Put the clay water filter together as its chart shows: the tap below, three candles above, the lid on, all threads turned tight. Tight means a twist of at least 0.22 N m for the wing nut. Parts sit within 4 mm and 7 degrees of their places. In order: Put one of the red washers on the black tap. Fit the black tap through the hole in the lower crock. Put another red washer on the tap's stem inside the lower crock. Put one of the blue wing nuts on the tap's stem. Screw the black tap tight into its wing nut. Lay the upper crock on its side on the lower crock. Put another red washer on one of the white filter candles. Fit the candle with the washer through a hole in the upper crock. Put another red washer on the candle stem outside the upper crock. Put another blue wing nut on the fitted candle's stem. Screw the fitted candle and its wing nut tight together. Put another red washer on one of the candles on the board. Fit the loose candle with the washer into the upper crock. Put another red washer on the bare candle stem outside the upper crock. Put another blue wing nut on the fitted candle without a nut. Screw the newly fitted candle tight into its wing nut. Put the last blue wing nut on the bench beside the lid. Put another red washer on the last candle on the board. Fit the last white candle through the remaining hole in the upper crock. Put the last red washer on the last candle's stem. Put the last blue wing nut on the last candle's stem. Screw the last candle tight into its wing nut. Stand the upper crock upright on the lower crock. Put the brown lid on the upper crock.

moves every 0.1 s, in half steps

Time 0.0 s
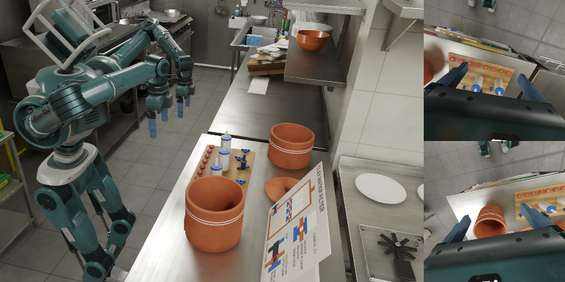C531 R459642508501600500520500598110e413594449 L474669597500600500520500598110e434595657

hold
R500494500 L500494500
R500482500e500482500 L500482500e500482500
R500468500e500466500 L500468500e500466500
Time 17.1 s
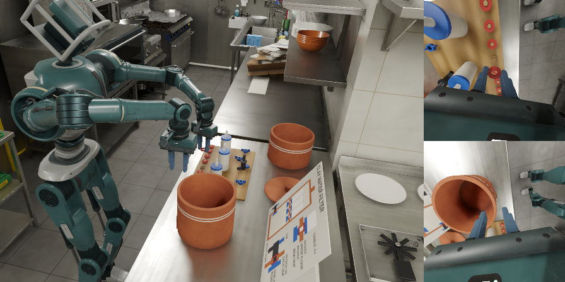C531 R477669486500600500403500523034e417597445 L497704572500600500419500559027e459641638

L488372516501414498500
L474388540502408501500
L461408567502402501500
L447442592500404500500e450474586
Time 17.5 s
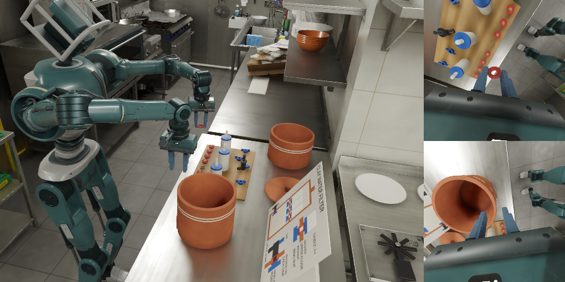C531 R477669486500600500403500523034e417597445 L492676581500600500401500488027e456632647

L436470606500410500500e430484600
R499500502 L432488613500416500500e415492601
L432498613502420501500e405494595
L430502612501422503500
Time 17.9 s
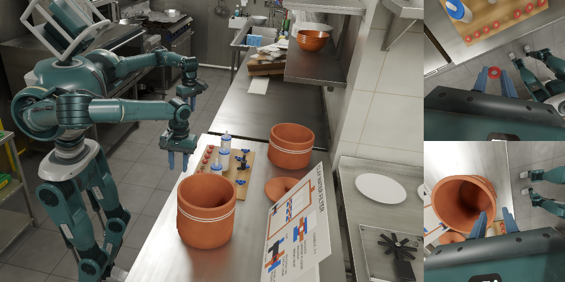C531 R477669487500600500403500523034e417597445 L480671601501600499422501437027e439630668

L429500614501422503500
L430502616502424501500
L431502615502424501500
L429502614500424500500
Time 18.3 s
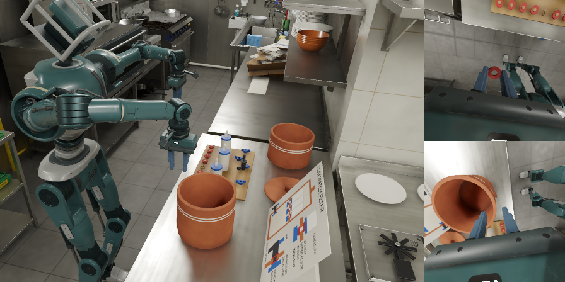C531 R477669487500600500403500523034e417597445 L463671629500600500475500403027e411628683

L429500614500424500500
L431500615502424501500
L431502615502424501500e368494497
L430502612502424501500e376498486
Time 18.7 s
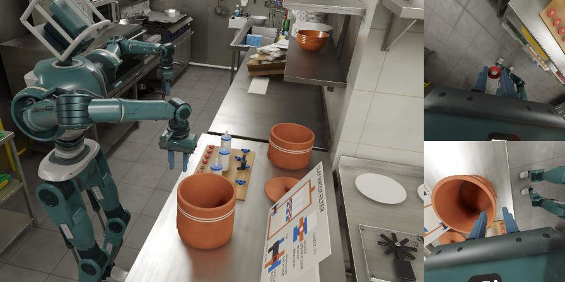C531 R477668486500600500403500523034e417597445 L449671653500600500532500405027e380625685

L430500612500424500500
L435500608502430501500
L441500597502436501500
L453500577502448501500
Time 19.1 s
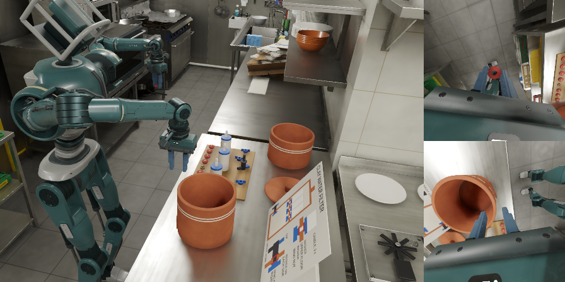C531 R477669486500600500403500523034e417597445 L435672676500600500575499434027e359623680

L466500554502464501500
L484500528500482500500e490504494
L497500510500494500500
hold
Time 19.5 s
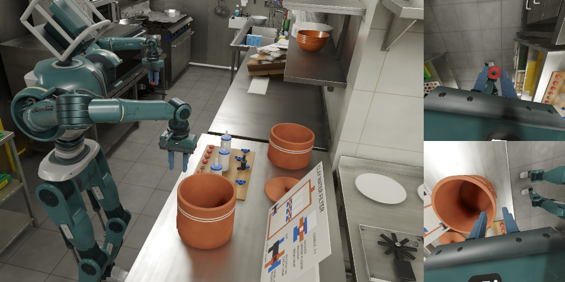C531 R477669486500600500403500523034e417597445 L430672684500600500586499448027e355623678

L501500498
hold
B500501496
B500503488
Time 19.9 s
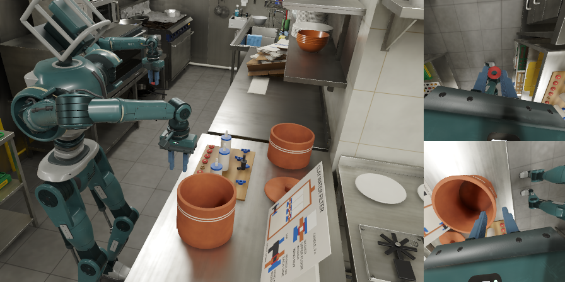C531 R477669486500600500403500523034e417597445 L431672683500600500585500448027e355623678

B500506480
B500509472
B500511463
B501513456
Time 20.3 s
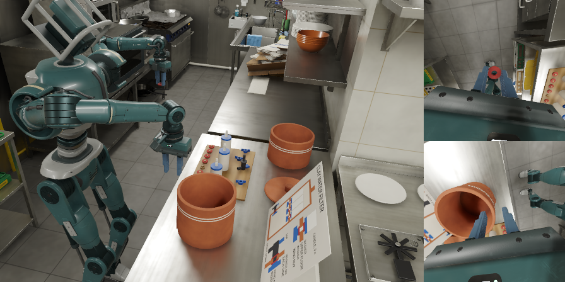C531 R472669481500600500405500531034e408597445 L442672681500600500581500441027e366623682

B501515449
B501517442
B501518437
B501520431
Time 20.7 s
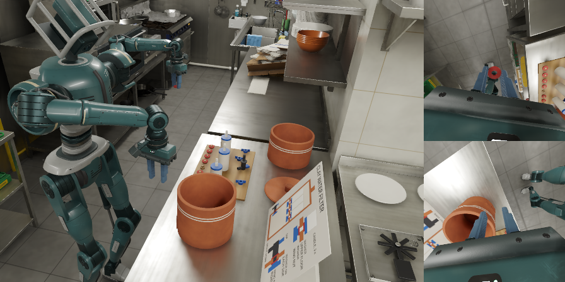C531 R460669471500600500412500547034e391597446 L464672673500600500570500428027e390623687

B501521427
B502522423
B502523420
B502524418
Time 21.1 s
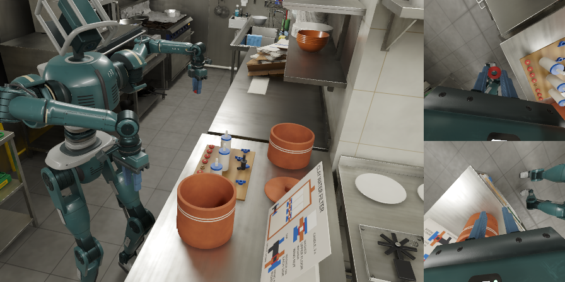C531 R444669462500600500422500563034e369597452 L488672659500600500554500416027e422623687

B502524417
B502524417
B502524417
B501523418
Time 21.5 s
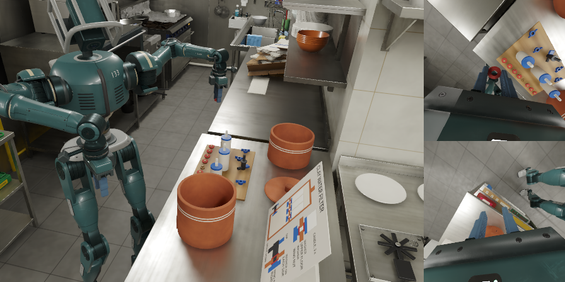C531 R419669455500600500443500582034e346597464 L516672632500600500529500404027e456623679

B501523420
B502522424
B502521428
B501520432
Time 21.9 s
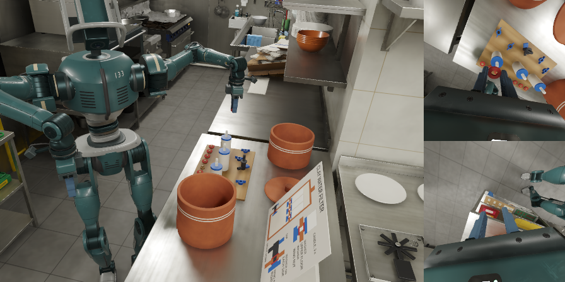C531 R400668454500600500461500592034e329597480 L531672608500600500509500400027e485623664

B501518437
B501516443
B501514449
B500513457
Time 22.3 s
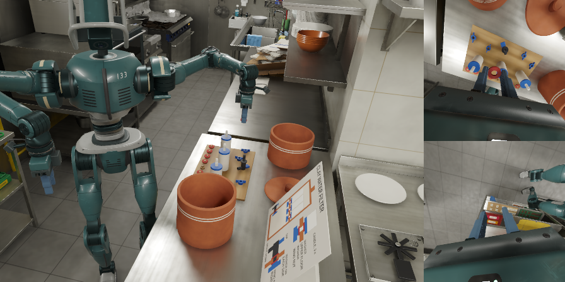C531 R381669457500600500480500598034e319597495 L541672582500600500489500401027e504623648

B500511464
B500508472
B500505480
B500503489
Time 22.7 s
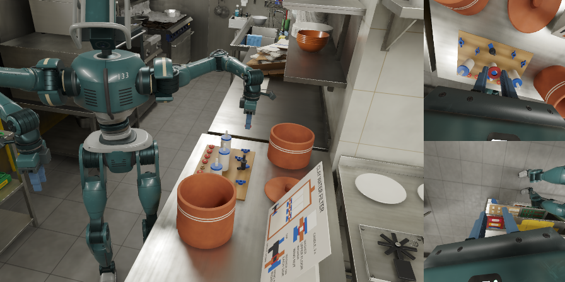C531 R374669460500600500489500599034e314597503 L543672571500600500480500402027e513623639

hold
hold
hold
hold
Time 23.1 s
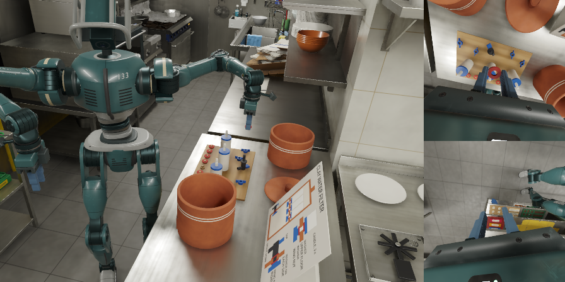C531 R373669460500600500490500599034e314597503 L544672569500600500479500402027e514623639

hold
L498526503
L495554509
L491582516500498500500
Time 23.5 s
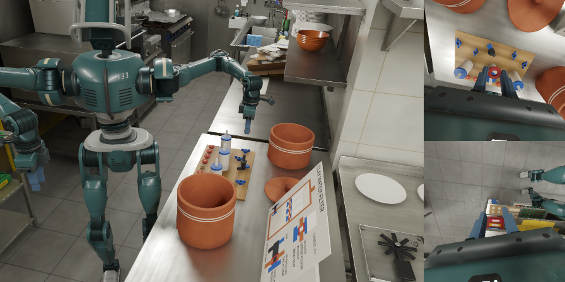C531 R373669460500600500490500599034e314597503 L543679570500600500479500402027e513623639

L490600517e489510510
L490604517e494516506
L491596516e499516502
L494576510501498498500e505512496
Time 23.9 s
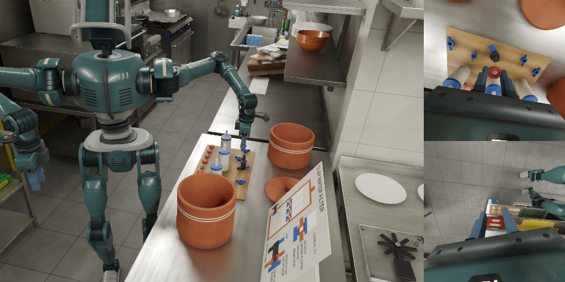C531 R373668460500600500490500599034e314597503 L541701574500600500480500402027e511626641

L498556503
L500528500500500500500
hold
hold
hold
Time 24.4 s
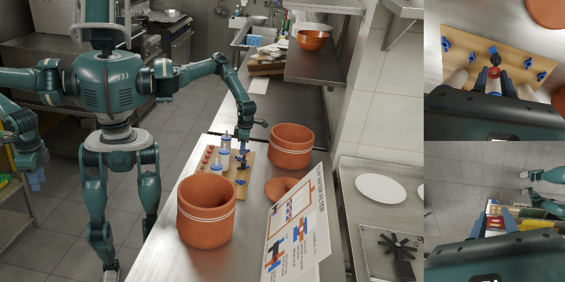C531 R373669460500600500490500599034e314598503 L541706574500600500481500402027e513627640

hold
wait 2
L511508497
L519516495
L516514496
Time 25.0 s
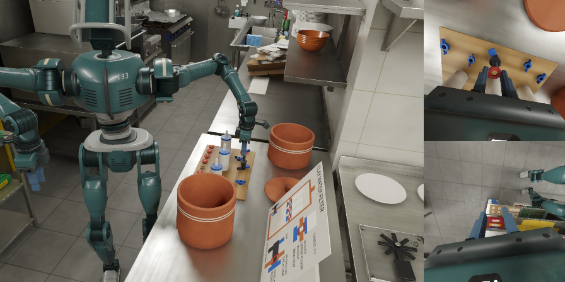C531 R373669460500600500490500599034e314598503 L543707573500600500481500402027e514627638

hold
hold
hold
hold
hold
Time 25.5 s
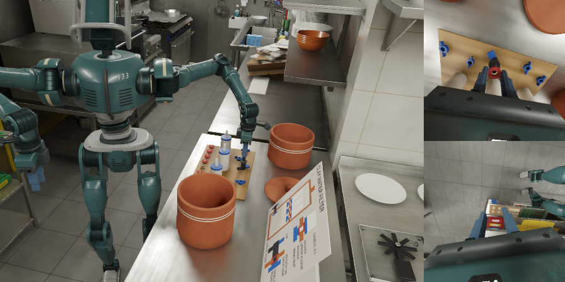C531 R373669460500600500490500599034e314598503 L544708573500600500481500402027e514627638

L500504500
L500510500
L500512500
L500510500
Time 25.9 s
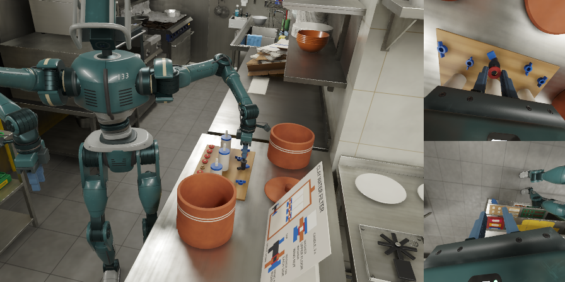C531 R373669460500600500490500599034e314598503 L544710573500600500481500402027e515627637

L500510500
L500512500
L500512500
L500512500
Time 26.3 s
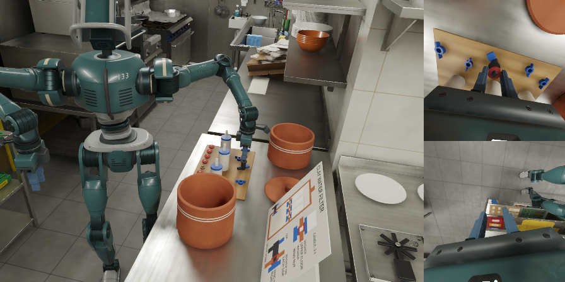C531 R373669460500600500490500599034e314598503 L543712573500600500481500402027e515628637

L500512500
L500510500
L500510500
L500510500
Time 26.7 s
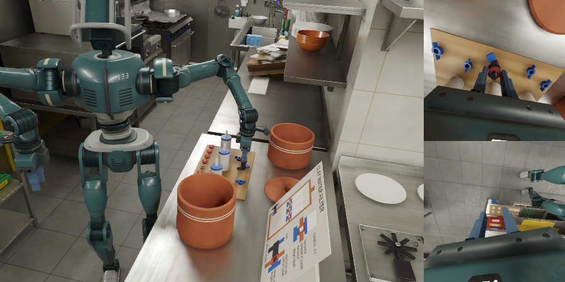C531 R373669460500600500490500599034e314598503 L543715573500600500481500402027e516628636

L500512500
L500512500
L500512500
L499510502e498510499
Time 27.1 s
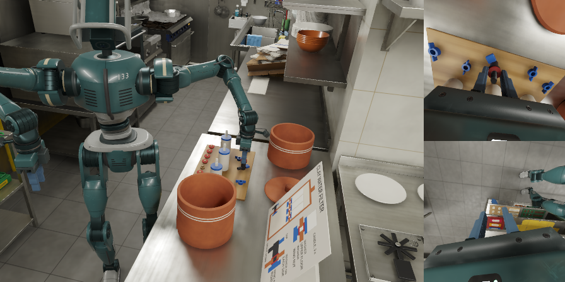C531 R373669460500600500490500599034e314598503 L544717573500600500481500402027e517628635

Le500506500
L500500500
hold
hold
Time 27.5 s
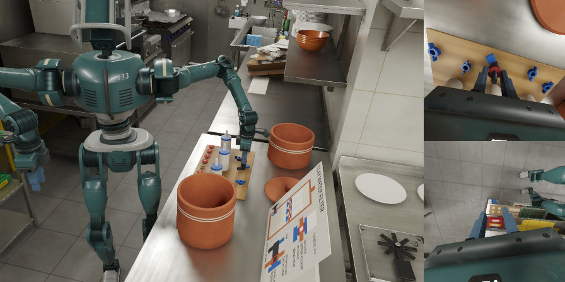C531 R373669460500600500490500599034e314598503 L544717573500600500481500402027e517629635

hold
hold
hold
L501500503500500500517
hold
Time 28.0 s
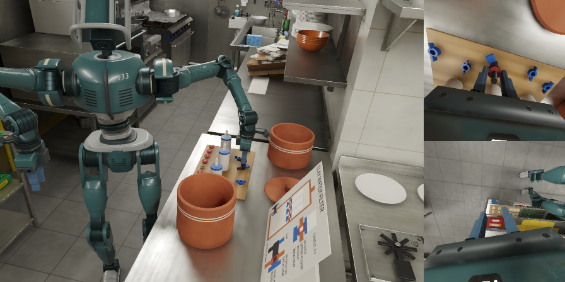C531 R373669460500600500490500599034e314598503 L543717573500600500481500402027e517629635

hold
hold
L500504500
L499512502501500498500
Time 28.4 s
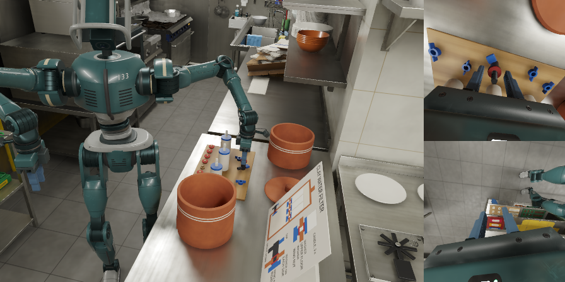C531 R373669460500600500490500599034e314598503 L544717573500600500481500402044e517629635

L499516502
hold
hold
L498500499500500500460
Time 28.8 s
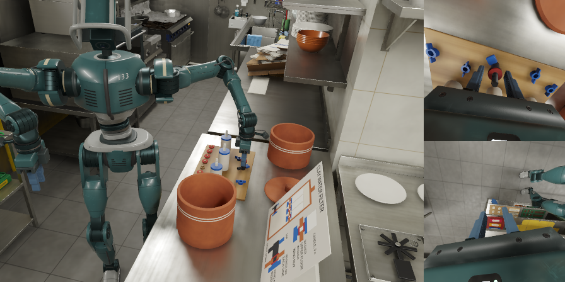C531 R373669460500600500490500599034e314598503 L543719573500600500481500402044e517629635

L498500499500500500460
L500500500500500500460
L500500500500500500465
hold
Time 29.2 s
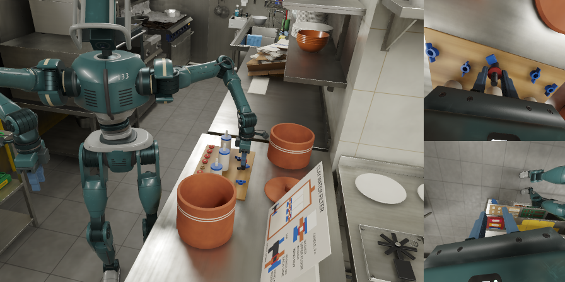C531 R373669460500600500490500599034e314598503 L543719573500600500481500402028e517629635

L500500500
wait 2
R511508525511500497514 L500478500
R524518554523498493500 L500456496499504502500
R537524584538498487500 L496444484498516503500
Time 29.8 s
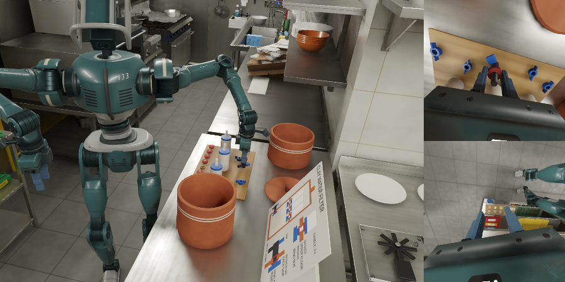C531 R376670465502600508489492599048e314599503 L543715573500600500480500402028e516627636

R544526607548498486500 L491438467497532505500
R551520623556498484500e503518490 L482428443494556510500e514500485
R553510631561500482500e506540482 L474420422489578515500e524508470
R553494631566504483500e500532488 L464418412485592517500e533510459
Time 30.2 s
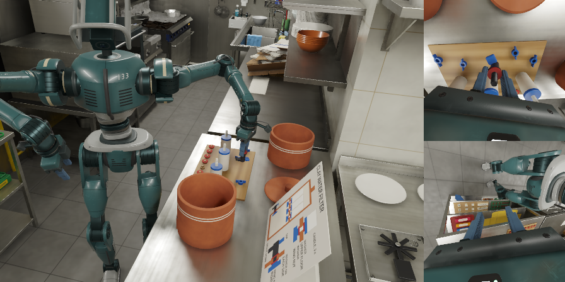C531 R384674487511591540486462591048e315606500 L540702564495600497451495413028e519627633

R552482630568506482500e500556484 L455420407482598519500e537512448
R553466624570508483500 L447426409477598519500e540516440
R551454615572510484500 L441432410475598520500
R551442599571512486500 L434438415470596520500
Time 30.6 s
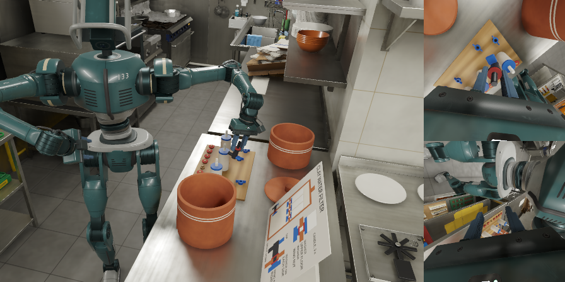C531 R397668517525553581482421558048e315617497 L528684543476597493406475477028e527629621

R552434586572516489500 L429442419467594520500
R550430569572520491500 L423448425465592521500
R550428550572522491500 L421452429462592522500
R552428530570524495500 L418456434458588524500
